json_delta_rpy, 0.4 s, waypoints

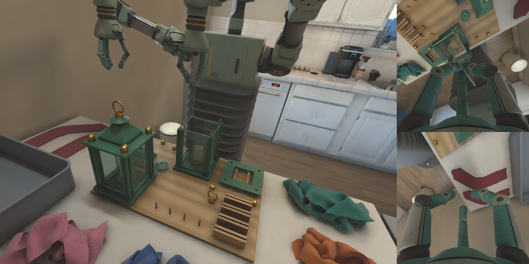R 370 -372 360, 0 0 -100, 55 -83 0, 34, tips 0 -25 146, 22 13 146, -22 13 146. L 365 -54 359, 0 -1 -100, 0 -100 1, 0, tips 0 9 146, 5 -4 146, -5 -4 145. Base. Camera 963 186 530, -83 -27 -50, -36 93 9

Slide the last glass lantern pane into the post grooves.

{"right": {"position": {"x": 0.3, "y": 0.5, "z": 0.1}, "rotation": {"roll": -0.1, "pitch": 0.0, "yaw": 0.0}, "index": {"index_x": 0.2, "index_y": 0.7, "index_z": 0.0}, "middle": {"middle_x": -0.3, "middle_y": 0.1, "middle_z": 0.1}}, "left": {"position": {"x": -0.2, "y": 1.2, "z": -9.7}, "grip": 0.16, "thumb": {"thumb_x": 0.0, "thumb_y": -22.2, "thumb_z": -13.7}, "index": {"index_x": -24.1, "index_y": 15.0, "index_z": -21.7}, "middle": {"middle_x": 25.2, "middle_y": 15.6, "middle_z": -21.0}}, "base": {"forward": 0.0, "left": 0.1, "turn_left": 0.0}}
